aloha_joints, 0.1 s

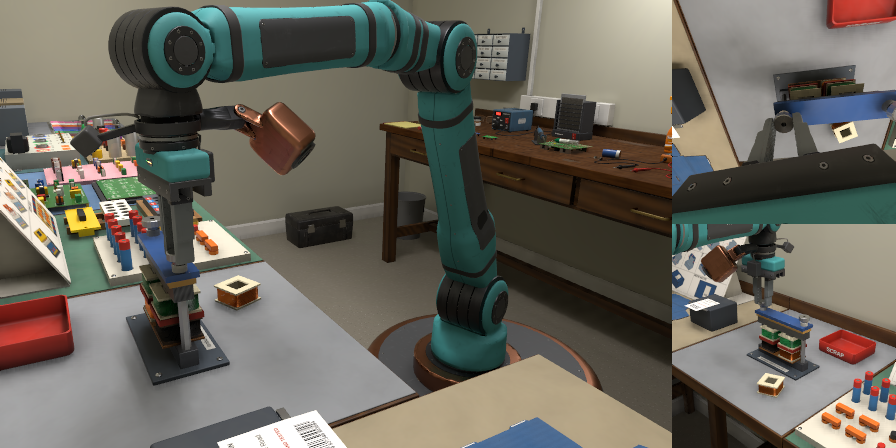R joints -3 17 76 0 86 -167, 834 45 160, 0 1 -100, -17 -99 -1, 25. Base. Camera 1139 605 390, -68 -67 -31, -70 71 1
[-0.056, 0.302, 1.325, 0.005, 1.507, -2.919, 0.23, 0.000, 0.000, 0.000]

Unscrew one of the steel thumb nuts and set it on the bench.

[-0.056, 0.302, 1.326, 0.003, 1.505, -2.417, 0.36, 0.000, 0.000, 0.000]
